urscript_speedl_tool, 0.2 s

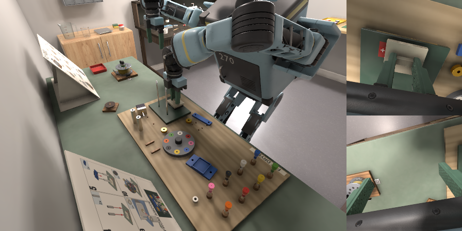R -99 291 925, -1 100 0, 55 0 -83, 110. L -5 462 669, 0 100 0, 56 0 -83, 27. Base. Camera 522, -2 64 77, 100 3 0

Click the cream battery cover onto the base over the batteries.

speedl(in_tool([0.000, 0.000, 0.000, 0.00, 0.00, 0.00]), a=5) # right
rq_move(0) # right
speedl(in_tool([0.000, 0.000, 0.000, 0.00, 0.00, 0.00]), a=5) # left
rq_move(255) # left
set_base([0.000, 0.000, 0.00])
